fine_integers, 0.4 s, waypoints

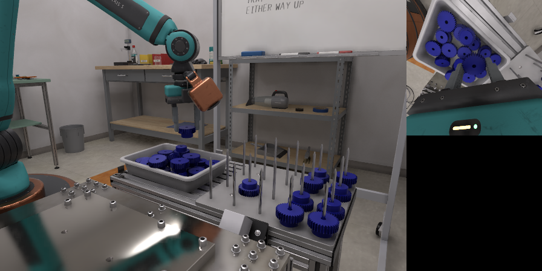R 690 127 125, 1 3 -100, 85 53 2, 50. Camera 960 -615 300, -27 93 -25, 96 28 -1
69039,12697,12532,-15211,-27399,-414,5045

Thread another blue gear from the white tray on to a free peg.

69826,12718,13031,-15156,-27435,-416,4233
